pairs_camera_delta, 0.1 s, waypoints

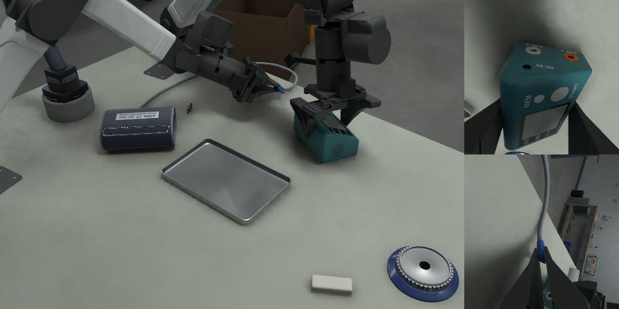R 92 -147 1053, 90 33 27, 41 -83 -37, 9. L 172 -52 912, 12 90 42, 95 -23 22, 74. Camera 564, -3 -78 -62

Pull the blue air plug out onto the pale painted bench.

R: position x=+30 y=+36 z=-50 rotation rx=-1.5 ry=+7.5 rz=+4.5 grip=-4 | L: position x=-1 y=+0 z=+0 rotation rx=+0.3 ry=+0.0 rz=-0.4 grip=-7
